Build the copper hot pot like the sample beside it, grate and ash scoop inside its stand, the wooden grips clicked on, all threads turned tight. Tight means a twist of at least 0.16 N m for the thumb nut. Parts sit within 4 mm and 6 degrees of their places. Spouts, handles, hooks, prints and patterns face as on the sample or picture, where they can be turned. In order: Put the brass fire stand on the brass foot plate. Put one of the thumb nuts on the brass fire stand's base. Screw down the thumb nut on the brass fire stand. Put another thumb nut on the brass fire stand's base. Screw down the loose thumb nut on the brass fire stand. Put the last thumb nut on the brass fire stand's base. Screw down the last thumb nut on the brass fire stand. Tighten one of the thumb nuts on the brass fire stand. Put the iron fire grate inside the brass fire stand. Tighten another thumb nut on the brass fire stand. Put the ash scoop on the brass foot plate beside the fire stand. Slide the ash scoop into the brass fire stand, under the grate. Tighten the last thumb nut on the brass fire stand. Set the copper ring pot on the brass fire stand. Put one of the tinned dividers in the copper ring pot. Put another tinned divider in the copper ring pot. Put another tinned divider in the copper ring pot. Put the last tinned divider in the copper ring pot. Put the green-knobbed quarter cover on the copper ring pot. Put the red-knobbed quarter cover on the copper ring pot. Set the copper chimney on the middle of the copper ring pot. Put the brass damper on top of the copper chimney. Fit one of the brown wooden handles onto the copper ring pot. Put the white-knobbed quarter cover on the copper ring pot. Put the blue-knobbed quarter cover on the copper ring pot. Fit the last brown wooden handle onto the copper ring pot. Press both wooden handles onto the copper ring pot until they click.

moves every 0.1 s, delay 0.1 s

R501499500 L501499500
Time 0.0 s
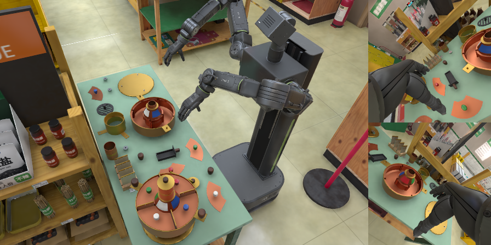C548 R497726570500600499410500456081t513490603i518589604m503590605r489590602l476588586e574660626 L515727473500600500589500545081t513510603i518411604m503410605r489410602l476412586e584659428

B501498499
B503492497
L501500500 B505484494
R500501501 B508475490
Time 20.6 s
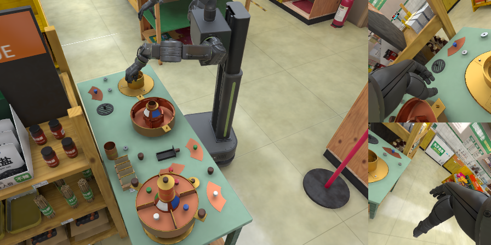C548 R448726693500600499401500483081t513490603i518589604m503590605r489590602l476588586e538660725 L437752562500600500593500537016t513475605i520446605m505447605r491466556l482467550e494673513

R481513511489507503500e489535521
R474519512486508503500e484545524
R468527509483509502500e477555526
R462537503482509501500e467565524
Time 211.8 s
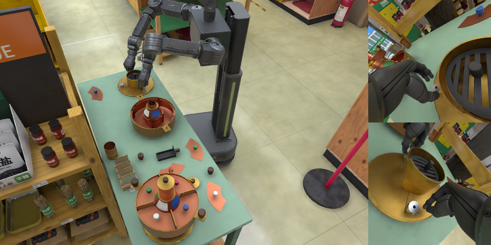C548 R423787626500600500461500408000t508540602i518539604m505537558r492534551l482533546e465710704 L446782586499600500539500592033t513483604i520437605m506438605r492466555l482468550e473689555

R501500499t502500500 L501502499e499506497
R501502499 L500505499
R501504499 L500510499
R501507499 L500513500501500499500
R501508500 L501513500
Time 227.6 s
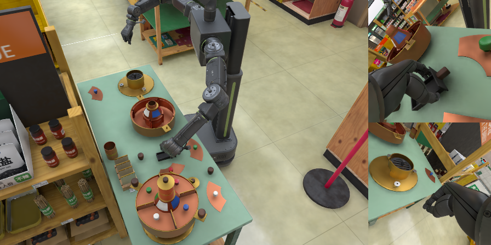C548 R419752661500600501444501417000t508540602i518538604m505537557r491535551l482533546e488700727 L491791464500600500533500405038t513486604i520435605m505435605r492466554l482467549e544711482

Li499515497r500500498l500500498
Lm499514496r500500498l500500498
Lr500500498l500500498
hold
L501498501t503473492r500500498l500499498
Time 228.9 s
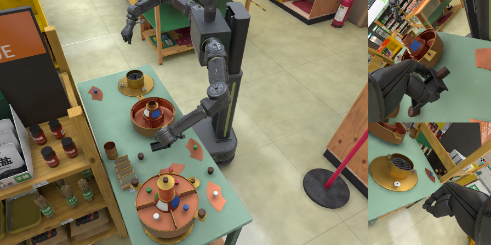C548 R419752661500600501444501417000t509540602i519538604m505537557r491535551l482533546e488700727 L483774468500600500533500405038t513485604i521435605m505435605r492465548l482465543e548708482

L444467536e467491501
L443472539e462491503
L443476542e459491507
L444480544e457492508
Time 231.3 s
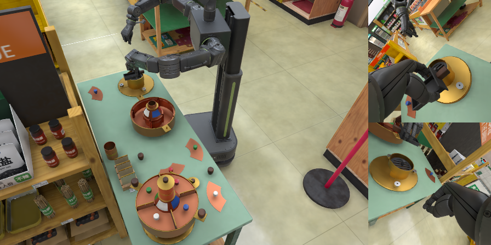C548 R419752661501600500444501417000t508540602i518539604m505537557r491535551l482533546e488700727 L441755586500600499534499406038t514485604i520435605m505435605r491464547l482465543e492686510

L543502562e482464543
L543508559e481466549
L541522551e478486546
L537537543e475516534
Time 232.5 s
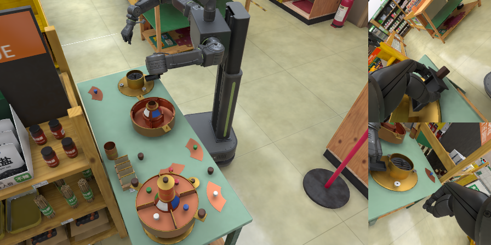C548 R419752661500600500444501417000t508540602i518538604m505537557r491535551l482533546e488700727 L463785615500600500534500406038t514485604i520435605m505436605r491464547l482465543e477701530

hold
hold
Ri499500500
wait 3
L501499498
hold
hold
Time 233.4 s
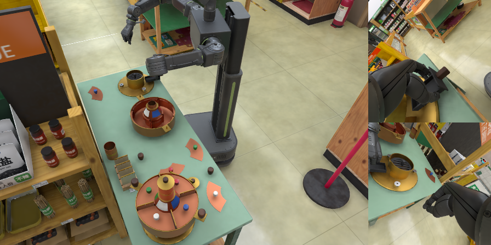C548 R419752661501600500444501417000t508540602i518539604m505537557r491535551l482533546e488700727 L463786615500600500534500406038t513485604i520435605m505435605r491464547l482465543e477703530

hold
hold
L499500499
L497502498500501501500
L493503496
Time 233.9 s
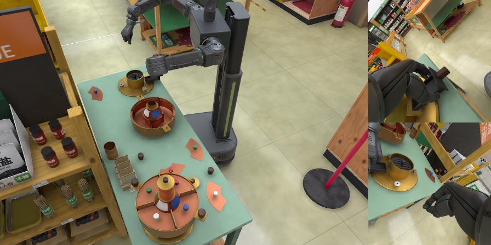C548 R419752661500600500444501417000t508540602i518539604m505537557r491535551l482533546e488700727 L462787615500600500534500406038t513485604i520435605m505435605r491464547l482465543e477703530

L490503495
L489503494
L489502495
L492502496
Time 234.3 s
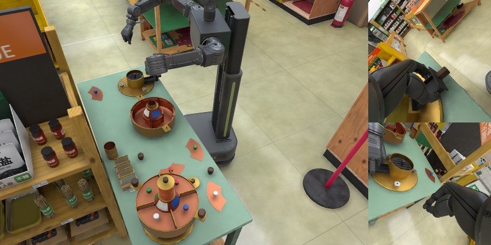C548 R419752661500600500444501417000t508540602i518539604m505537557r491535551l482533546e488700727 L459788613500600500534500406038t513485604i520435605m505435605r491464547l482465543e477702531

L494502497
hold
hold
hold
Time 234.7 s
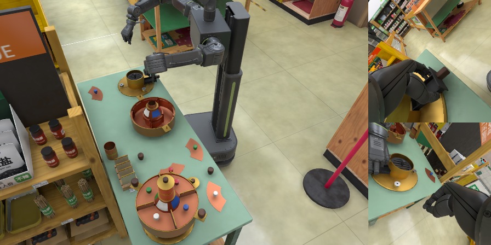C548 R419752661500600500444501417000t508540602i518539604m505537557r491535551l482533546e488700727 L457789613499600500534500406038t513485604i520435605m505435605r491464547l482465543e476702531

hold
hold
hold
hold
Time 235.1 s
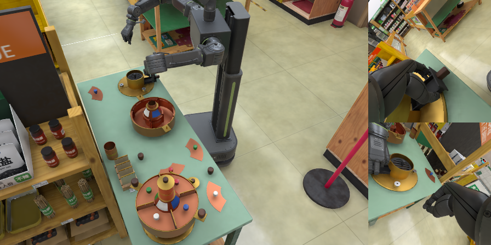C548 R419752661500600500444501417000t508540602i518539604m505537557r491535551l482533546e488700727 L457789613499600500534500406038t513485604i520435605m505435605r491464547l482465543e476702531

Lt501479495i499511498m500510497
Lt500493499i500504499m500503499
Lt500501500i500499500m500499500
Lt500501500i500499500m500499500
Lt500501500i500498500m500498500
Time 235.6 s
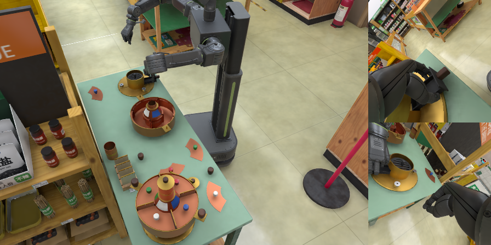C548 R419752661500600500444501417000t508540602i518539604m505537557r491535551l482533546e488700727 L457789613499600500534500406041t512488604i520434605m505434605r491464547l482465543e476702531

Lt500502500i500498500m500498500
Lt500506500i500495500m500495500r500501501l500500501
L501500499r500500503l501502502
Lt500503500i500498500m500498500r500502505l500501504
Lr500501503l500501503
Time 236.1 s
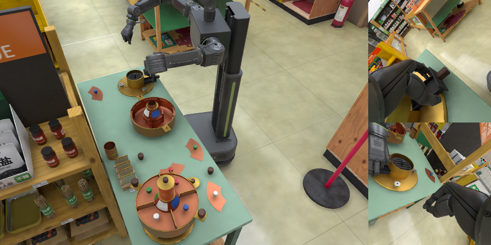C548 R419752661500600500444501417000t508540602i518539604m505537557r491535551l482533546e488700727 L457789613499600500534500406052t512493604i520429605m505429605r491464549l482467545e476701531

hold
Lr500500502l500500501
Lt500499500l501500501
Ll501500501
Lr500500502l500500501
Ll500500501
Ll500500501
L502496499r500501501l500500501
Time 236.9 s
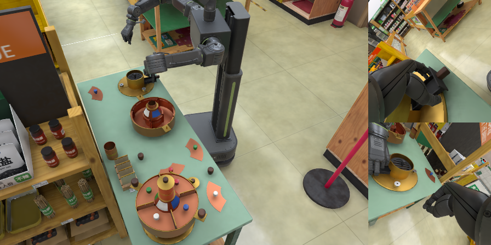C548 R419752661500600500444501417000t508540602i518539604m505537557r491535551l482533546e488700727 L457789613499600500534500406051t512493604i520429605m505429605r492466555l482467549e476702531

L502490499e500487502
L501478499l501500501
L501465498
L502455488500496500500
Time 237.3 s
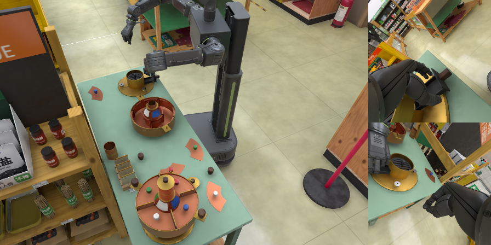C548 R419752661501600500444501417000t508540602i518539604m505537557r491535551l482533546e488700727 L457785613499600500534500406051t512493604i520429605m505429605r492467556l482467550e476699531

L503451472500490500500
L504453456500484500500
L505457446501480500500e538472450
L506460441501478499500e544477449
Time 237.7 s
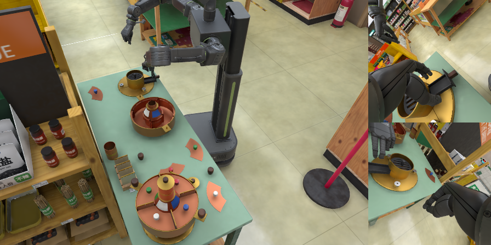C548 R419752661501600500444501417000t508540602i518539604m505537557r491535551l482533546e488700727 L457768601499600500547501411051t512493604i520429605m505429605r492467556l482467550e485685520

L505463439500477499500e549487447
L505466438500477499500e554500445
L505469438499478499500e557508447
L505473442500479500500e554506458
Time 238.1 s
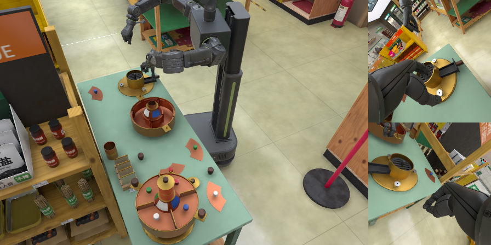C548 R419752661501600500444500417000t508540602i518539604m505537557r491535551l482533546e488700727 L458758585499600501565501424051t512493604i520429605m505429605r492467556l482467550e497681506

L505480449500482500500e548511466
L504487461500485500500e537514475
L503495472499489499500
L502500482
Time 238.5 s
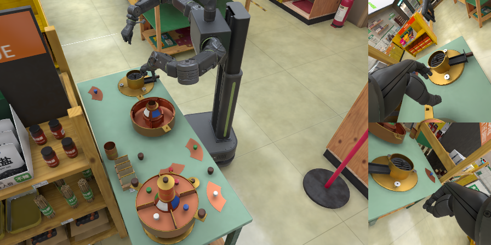C548 R419752661500600500444501417000t508540602i518539604m505537557r491535551l482533546e488700727 L459752569499600501579502438051t512493604i520429605m505429605r492467556l482467550e513685493

hold
hold
L501500499500499500500
hold
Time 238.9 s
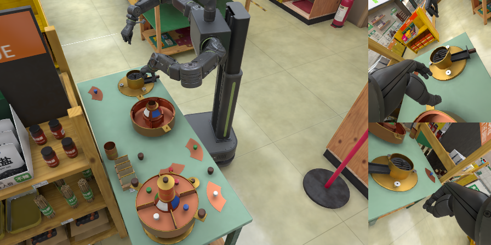C548 R419752661501600500444501417000t508540602i518539604m505537557r491535551l482533546e488700727 L459752566500600500581500441051t512493604i520429605m505429605r492467556l482467550e517687491

hold
hold
B500501500
B496506496
B490516489
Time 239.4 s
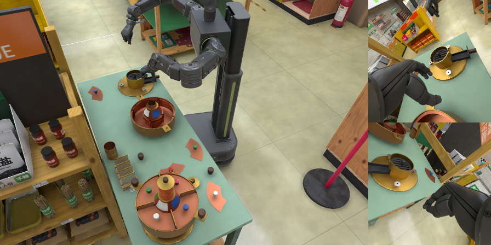C548 R419752661500600500444501417000t508540602i518539604m505537557r491535551l482533546e488700727 L459752566500600500581500442051t512493604i520429605m505429605r492467556l482467550e517687491

B483528480
Ri501500500 B478539473
B473548467
B469555463
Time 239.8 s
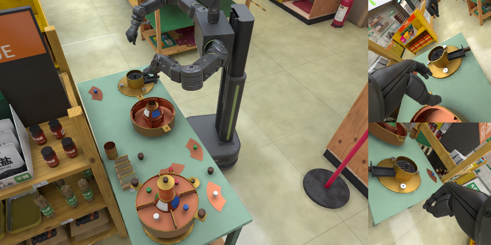C548 R429752659501600500440500420000t508540602i518539604m505537557r491535551l482533546e501700721 L464752562500600500578500438051t512493604i520429605m505429605r492467556l482467550e519687484

B467558461
B468557461
Ri499500500 B470554463
B473548467
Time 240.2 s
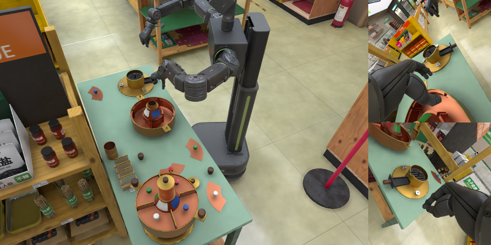C548 R452752651500600500432501427000t509540602i519539604m505537557r491535551l482533546e530700706 L476752551500600500571500430051t512493604i520429605m505429605r492467556l482467550e521687468

B477540473
B482530479
B489519487
hold
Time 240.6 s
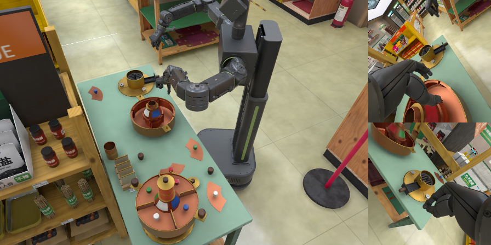C548 R468752643500600501426501433000t508540602i518539604m505537557r491535551l482533546e550700692 L483752542500600501565501424051t512493604i520429605m505429605r492467556l482467550e521687456

hold
hold
hold
hold
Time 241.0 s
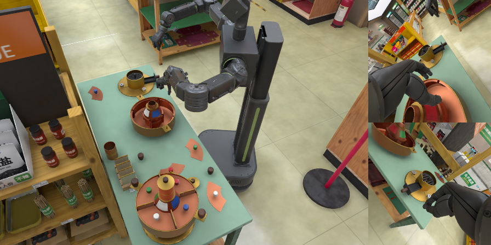C548 R468753644501600500426501433000t508540602i518539604m505537557r491535551l482533546e552700691 L484752542500600500564500423051t512493604i520429605m505429605r492467556l482467550e521687455

hold
hold
hold
hold
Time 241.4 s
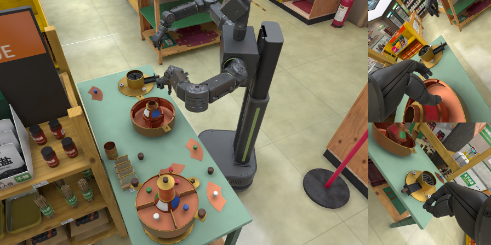C548 R469752643500600500426501433000t508540602i518539604m505537557r491535551l482533546e552700691 L484752541500600500564500424051t512493604i520429605m505429605r492467556l482467550e521687455

hold
hold
Rt502499500
Rt500492502i500508502m500499505
Rt500479504i501524504m499504524r500500501
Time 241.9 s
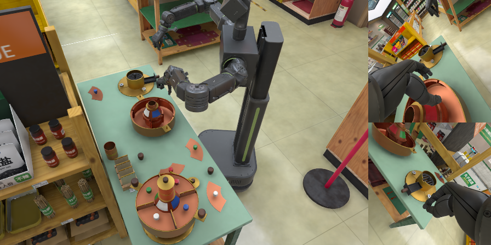C548 R469752643501600500426501433000t508539602i518540605m505536559r491535551l482533546e552700691 L484752542500600500564500423051t512493604i520429605m505429605r492467556l482467550e521687455

Rt498464503i506541502m499523541r500500502l500500501
Rt502460500i504541498m500545540l500499502
Rt503471498i502526496m501547522r500500502l500499502
Rt504483497i499512497r500500502l500499502
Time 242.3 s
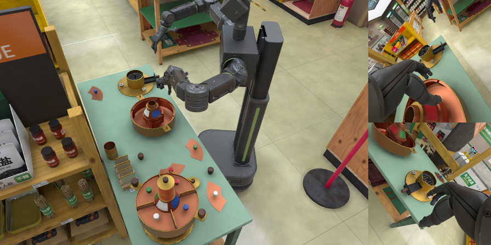C548 R469752643501600500426501433072t509497605i522586605m505576606r492535553l482533548e552700691 L484752542500600500564500424051t512493604i520429605m505429605r492467556l482467550e521687455

Rm501514499
Rl500500501
Rr500499501
Rt501499500
R501500499500501500500t501509501i499496501m500495500
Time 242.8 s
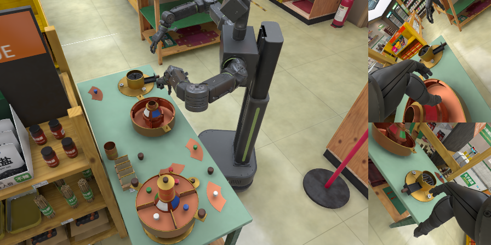C548 R469752643501600500426501433081t512490603i521589604m506589605r492534555l482532550e552700691 L484752542500600500564500424051t512493604i520429605m505429605r492467556l482467550e521687455

R501500498500503500500t501515501i499491501m500490500
R500502496500506499500t500515501i499487501m500487500
R500504494500511499500t500513500i500488500m500487500
R500506492500516498500t500513500i500489500m500488500
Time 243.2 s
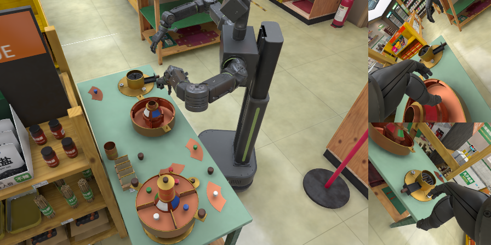C548 R469753643501600500423501436061t512504604i520577606m506578605r492534555l482532550e552700691 L484752542500600500564500424051t512493604i520429605m505429605r492467556l482467550e521687455

R500508490500521498500t500513500i500489500m500488500
R499508488500523498500t500512500i500489500m500488500
R499509487500525497500t500503500i500488500m500489500
R499509487500525497500t500503500i500494500m500495500
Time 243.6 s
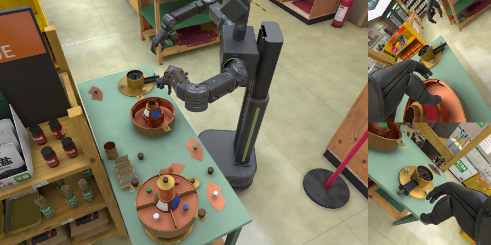C548 R468755640504600500411503455031t512519605i520563606m505562605r492534555l482532550e550700690 L484752542500600500564500424051t512493604i520429605m505429605r492467556l482467550e521687455

R499510487499526497500t500499500i500499500m499500500
R499510488499526498500t501506499i500498499m500498499
R500510488499526498500t500502500i500497500m500497500e483499492
R500509488499525498500t500503500i500497500m500498500e483497492
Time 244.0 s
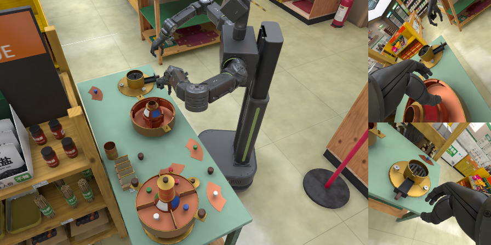C548 R468759636507600497402507482024t513522604i520558605m505558605r492534555l482532550e546700688 L484752542500600500564500424051t512493604i520429605m505429605r492467556l482467550e521687455

R500509487498525498500t500499500i500499500m500501500
R499509488498525498500t500499500m500500501
R499510487498526498500t500499500m500499500
R500510488498526498500m500499500
